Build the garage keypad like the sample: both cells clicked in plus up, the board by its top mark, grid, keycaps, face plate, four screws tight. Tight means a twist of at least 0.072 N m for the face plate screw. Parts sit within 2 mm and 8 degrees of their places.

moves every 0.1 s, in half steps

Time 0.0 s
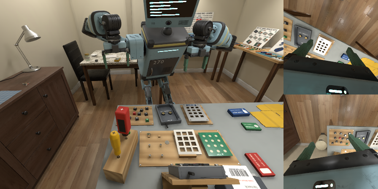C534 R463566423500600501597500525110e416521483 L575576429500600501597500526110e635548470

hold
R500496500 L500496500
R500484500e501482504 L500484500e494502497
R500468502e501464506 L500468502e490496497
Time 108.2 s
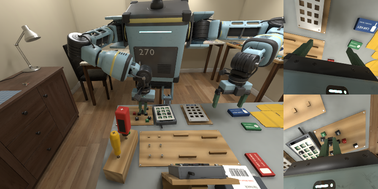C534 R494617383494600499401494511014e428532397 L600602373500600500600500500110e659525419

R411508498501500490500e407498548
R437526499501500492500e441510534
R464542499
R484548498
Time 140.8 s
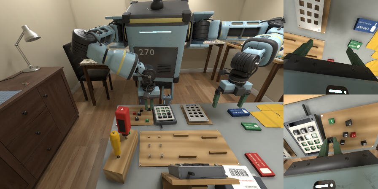C534 R508618392500600500400500493016e439529393 L600602373500600500600500500110e659525419

R593492487500500502500
R583508487
R564516491
R537528495
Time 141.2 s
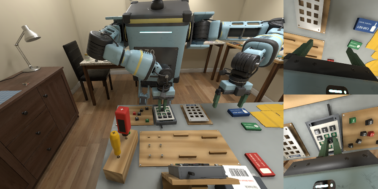C534 R526619390499600500400499493016e456532391 L600602373500600500600500500110e659525419

R517532496
R504522499
R502508500500500500500
hold
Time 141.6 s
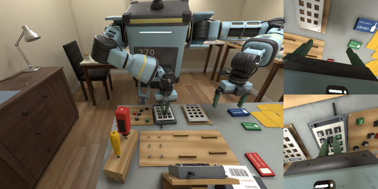C534 R528623389499600500400499493016e458535391 L600602373500600500600500500110e659525419

hold
hold
R500502498
hold
R500504500
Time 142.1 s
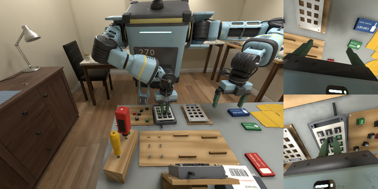C534 R528624389499600500400499493016e459535391 L600602373500600500600500500110e659525419

R500506500
R500510500
R500508500
hold
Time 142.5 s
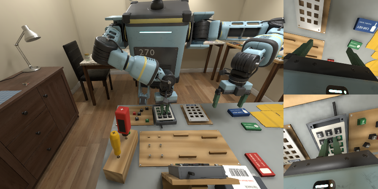C534 R528625389499600500400499493016e459536391 L600602373500600500600500500110e659525419

hold
R500500500500500500510
hold
hold
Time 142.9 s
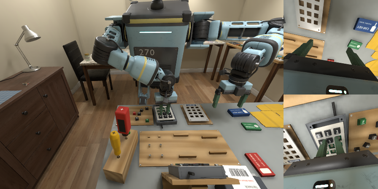C534 R528625389499600500400499493025e459536391 L600602373500600500600500500110e659525419

hold
hold
R500500500500500500492
hold
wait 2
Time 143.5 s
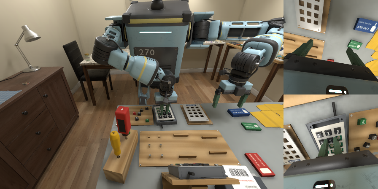C534 R528625389499600500400499493018e459536391 L600602373500600500600500500110e659525419

hold
R500478500
R494458503e490466499
R462462527500502500500
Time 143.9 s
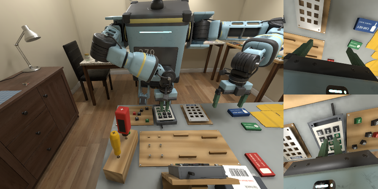C534 R527620390499600499400499493017e458533391 L600602373500600500600500500110e659525419

R430478553500504500511
R415492563500506498500
R417500559
R435512549502502500500
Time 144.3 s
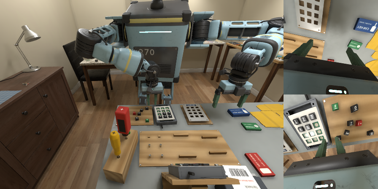C534 R509618403500600499400500497028e442529393 L600602373500600500600500500110e659525419

R452522538502502500500e465504507
R473530522
R487534508
R496524501
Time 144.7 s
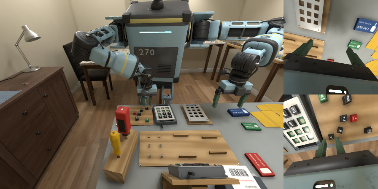C534 R504625407500600500400500497028e437532394 L600602373500600500600500500110e659525419

hold
R500500500
hold
R500500500500502500495
R498506498500504500500
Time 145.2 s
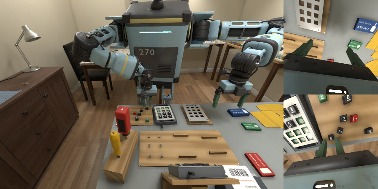C534 R504625407500600500400500498023e438532394 L600602373500600500600500500110e659525419

R497512495500504500500
R497516495
R498516498
R500510498
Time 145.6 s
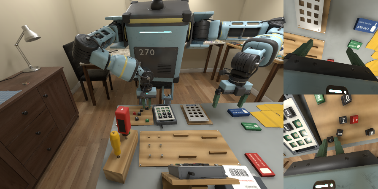C534 R503628406500600500400500500023e437535394 L600602373500600500600500500110e659525419

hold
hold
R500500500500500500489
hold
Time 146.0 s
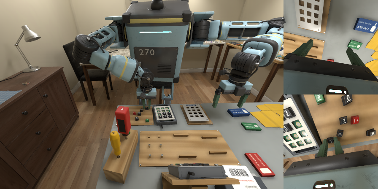C534 R504629406500600500400500499016e437535394 L600602373500600500600500500110e659525419

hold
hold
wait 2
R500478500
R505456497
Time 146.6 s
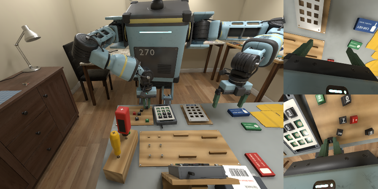C534 R504625406500600500400500500016e437534394 L600602373500600500600500500110e659525419

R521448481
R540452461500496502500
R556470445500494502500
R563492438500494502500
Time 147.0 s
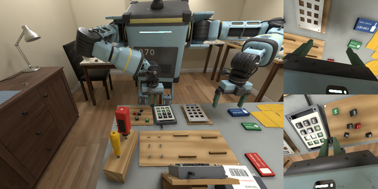C534 R513617397499600500400499497016e442528393 L600602373500600500600500500110e659525419

R556508445500494500500
R544516458
R526528475500498500500
R512532489e520516499
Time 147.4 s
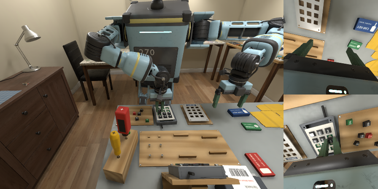C534 R521622389499600501400499494016e452532391 L600602373500600500600500500110e659525419

R503522496
hold
hold
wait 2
R500502500498498500500
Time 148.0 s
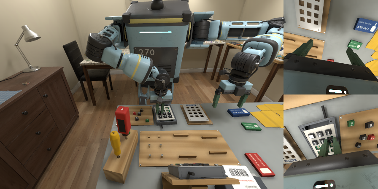C534 R521624389499600500400499494016e453533391 L600602373500600500600500500110e659525419

hold
R500504500500500500500
R500508500
R500510500
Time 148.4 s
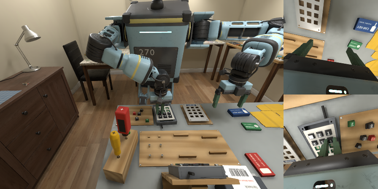C534 R521624389499600500400499493016e453534391 L600602373500600500600500500110e659525419

R500508500
hold
hold
R500500500500500500510
